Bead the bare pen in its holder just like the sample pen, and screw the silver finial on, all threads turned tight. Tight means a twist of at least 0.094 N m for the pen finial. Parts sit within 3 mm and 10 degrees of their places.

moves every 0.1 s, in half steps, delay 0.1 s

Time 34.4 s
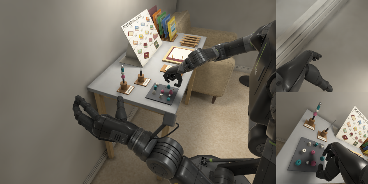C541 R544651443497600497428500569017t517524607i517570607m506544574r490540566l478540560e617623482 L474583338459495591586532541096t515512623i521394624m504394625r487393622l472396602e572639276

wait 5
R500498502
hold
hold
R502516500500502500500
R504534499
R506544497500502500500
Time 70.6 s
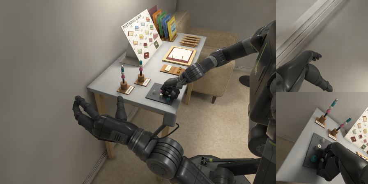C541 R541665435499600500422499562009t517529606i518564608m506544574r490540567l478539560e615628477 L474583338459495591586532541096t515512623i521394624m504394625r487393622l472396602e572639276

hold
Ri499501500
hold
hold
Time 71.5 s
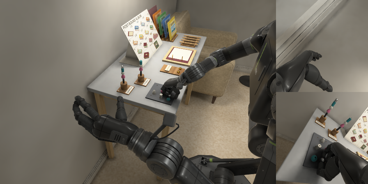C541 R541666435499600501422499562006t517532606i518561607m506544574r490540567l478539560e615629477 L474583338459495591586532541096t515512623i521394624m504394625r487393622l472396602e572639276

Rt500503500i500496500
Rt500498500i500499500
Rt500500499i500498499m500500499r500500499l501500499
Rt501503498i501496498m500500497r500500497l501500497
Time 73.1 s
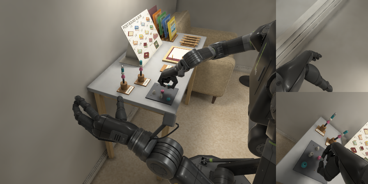C541 R535651440501600500409501541003t518533607i518559608m507544567r490541560l479541554e614619485 L474583338459495591586532541096t515512623i521394624m504394625r487393622l472396602e572639276

R473474526500462502500
R471472528500462502500t500503498i500497498
R471474528498462500500m500500499r500500499
R471474526498462500500t500504498i501496498m500501498r500501498l500500499
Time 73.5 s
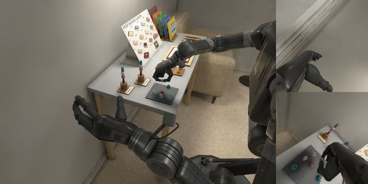C541 R529646446501600500401501513002t518534606i518558607m507544567r490541560l479541554e615612490 L474583338459495591586532541096t515512623i521394624m504394625r487393622l472396602e572639276

R471474526498464502500m500500497l500501498
R473476526500464500500m500500497r499501498e496468515
R473476526500464500500t501504498i501495498m500501498r499501498l500501498
R471476526500462500500
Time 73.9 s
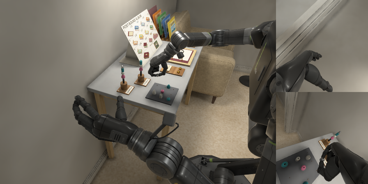C541 R523640451500600500401501485002t518534606i519558607m507544564r490543557l478542552e614605493 L474583338459495591586532541096t515512623i521394624m504394625r487393622l472396602e572639276

R473476526500462500500
R473476524498462502500
R471478526498462502500
R471480526500462500500
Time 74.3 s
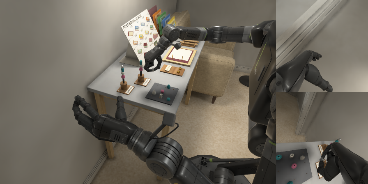C541 R516636456500600500410500457003t518534606i519558608m507545563r490543556l478542551e610601492 L474583338459495591586532541096t515512623i521394624m504394625r487393622l472396602e572639276

R473478526500462500500
R473480526500464502500
R473480526500462502500
R473480526502462500500
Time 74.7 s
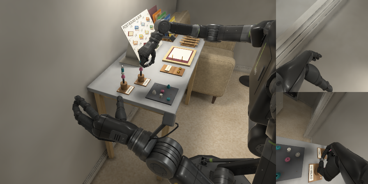C541 R510632462500600499425499434003t518534606i519558608m507545563r490543556l478542551e601598489 L474583338459495591586532541096t515512623i521394624m504394625r487393622l472396602e572639276

R471480526502462500500
R471482526500462500500
R473482526500462500500
R473482524502464502500
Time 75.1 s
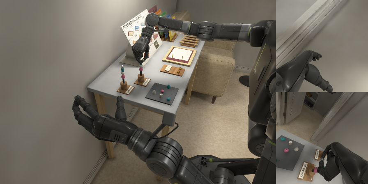C541 R503628467500600499447500415003t518534606i519558608m507545563r490543556l478542551e588592482 L474583338459495591586531541096t515512623i521394624m504394625r487393622l472396602e572639276

R475482523502466502500
R480486521502470500500t500503499
R486492514502478500500t500504499
R493498509500486500500m500500499
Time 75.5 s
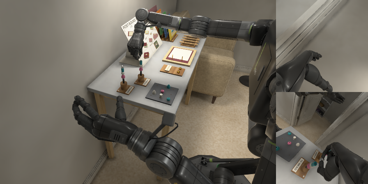C541 R498625471500600500467500406003t518534606i519558608m507545563r490543556l478542551e574581470 L474583338459495591586531541096t515512623i521394624m504394625r487393622l472396602e572639276

R501506506t500503499i500496498
R502510504t500502499i500497499m500499501r500500501l501499501
R502508504502500500500i500498499m500499503r500499502l501499502
R502502502m500499504r500499503l501499503
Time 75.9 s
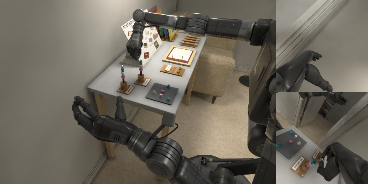C541 R498627472500600500470500405002t518534606i518558608m507544564r490542557l478541552e570578465 L474583338459495591586532541096t515512623i521394624m504394625r487393622l472396602e572639276

hold
hold
R502498502
hold
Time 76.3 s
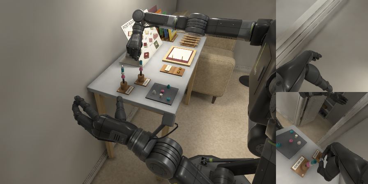C541 R497627472500600500470500405002t518534606i518558608m507544567r490542560l479541554e570578464 L474583338459495591586531541096t515512623i521394624m504394625r487393622l472396602e572639276

hold
hold
hold
R515500504
R525502507
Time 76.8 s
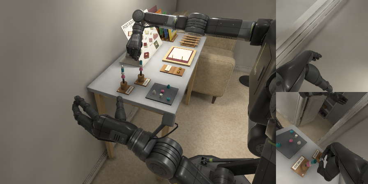C541 R498627472500600501470501405002t518534606i518558608m507544567r490542560l479541554e572580467 L474583338459495591586531541096t515512623i521394624m504394625r487393622l472396602e572639276

R525506509
R517506504
hold
R504500499
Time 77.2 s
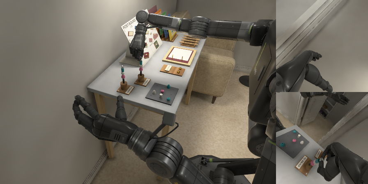C541 R502629473500600500470500405002t518534606i518558608m507544567r490542560l479541554e577585473 L474583338459495591586532541096t515512623i521394624m504394625r487393622l472396602e572639276

hold
hold
hold
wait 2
R504496499
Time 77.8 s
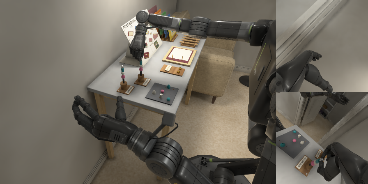C541 R502629473500600500470500405002t518534606i518558608m507544567r490542560l479541554e577585473 L474583338459495591586532541096t515512623i521394624m504394625r487393622l472396602e572639276

hold
hold
hold
hold
R500500502
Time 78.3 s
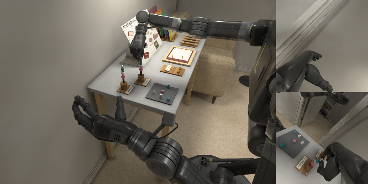C541 R502629473500600500470500405002t518534606i518558608m507544567r490542560l479541554e578585474 L474583338459495591586532541096t515512623i521394624m504394625r487393622l472396602e572639276

R500502502
R502504500
R502506500
R502506502i501496498m500500501
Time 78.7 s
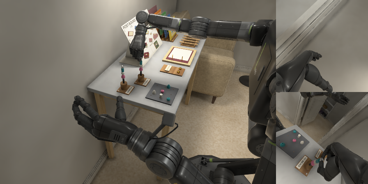C541 R501630473500600500470500405002t518534606i518558608m507544567r490542560l479541554e577585473 L474583338459495591586531541096t515512623i521394624m504394625r487393622l472396602e572639276

hold
hold
hold
hold
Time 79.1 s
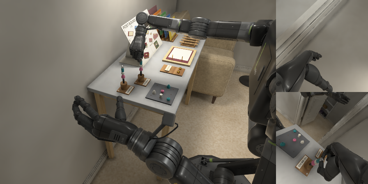C541 R501631473500600500470500405003t518533606i519558608m507544568r490542560l479541554e577585473 L474583338459495591586531541096t515512623i521394624m504394625r487393622l472396602e572639276

R504498499500510500500t500503499i501495498m500500499
R506498499500524500500t500504499m500501498r500500499l500500499
R506498503500548500500m500500497r500500498l500501498e563534552
R504498503500572500500t500505498m500501497r500501498
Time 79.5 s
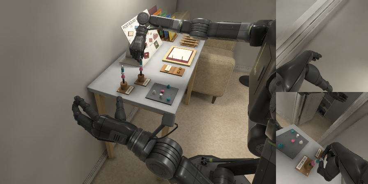C541 R502631473501600501457501410003t518533607i519558608m507544566r490542559l478541554e584590479 L474583338459495591586531541096t515512623i521394624m504394625r487393622l472396602e572639276

R504498501500586502500t501506497i501494497r500501498
R504498501500592502500t501507496i501494496r500501498l500500499
R504498501498594502500t502508496i501493496m500500499
R504498499498590502500
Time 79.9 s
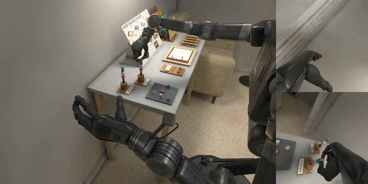C541 R502631474501600501411501454003t517533607i519558608m507545564r490543557l478542552e599595489 L474583338459495591586532541096t515512623i521394624m504394625r487393622l472396602e572639276

R504498499500590500500i501492496
R504498499500594500500
R504498499500596500500
R502498500500600500500
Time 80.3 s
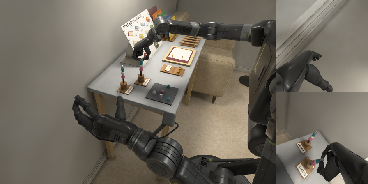C541 R503631474500600500402500521003t518533606i519558608m507545563r490543556l478541551e601597490 L474583338459495591586532541096t515512623i521394624m504394625r487393622l472396602e572639276

R502498500502600500500
R502498500502600498500
R502498498500600498500
R504498498500600498500
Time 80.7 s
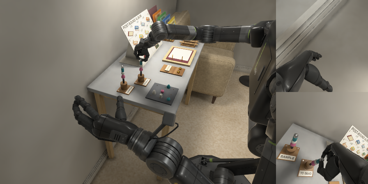C541 R503631474499600499442500581003t518533606i519558608m507545563r490543556l478541551e589598480 L474583338459495591586532541096t515512623i521394624m504394625r487393622l472396602e572639276

R504498498502600498500e427490431
R503498496502594498500e431474434
R501500494500588498500e437438448
R501500496499588496500e441412447
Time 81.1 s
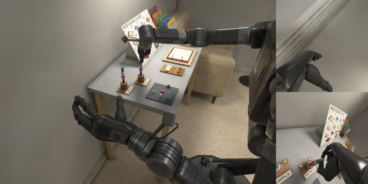C541 R503631473499600500510500599003t518533606i519558607m507545563r490543556l478541551e575592468 L474583338459495591586531541096t515512623i521394624m504394625r487393622l472396602e572639276

R504498499500588498500t501507497i501494497e441418433
R504496499500564500500t500503499i500497499
R502496500498532500500t500499500i500501500e479480464
R502496502498504500500
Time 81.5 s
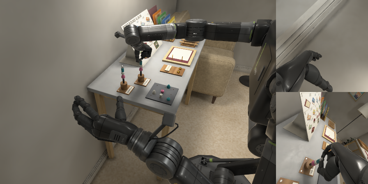C541 R503631472500600500560500580003t518533607i519558608m507545563r490543556l478541551e566581457 L474583338459495591586531541096t515512623i521394624m504394625r487393622l472396602e572639276

R504496503500482500500t500498500i500502500
R504496503500452500500t500497500i500502500
R502498504500426500500
R502498504500410500500t500499500i500502500m500499502r500499502l500500501e557492581
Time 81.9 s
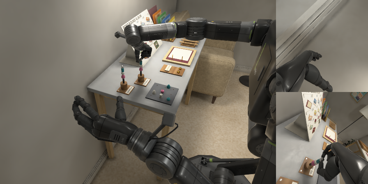C541 R503630473500600500539500592007t518530607i519561608m507545563r490543556l478541551e572581467 L474583338459495591586531541096t515512623i521394624m504394625r487393622l472396602e572639276

R502498502498404500500t500501500i499502500m500499506r500497503
R502496502498400500500m500498507r500498506l501498505
R502498502498400500500m500499507r500499505l501499503e569490568
R502498502498400500500m500500505r500499504l501498504
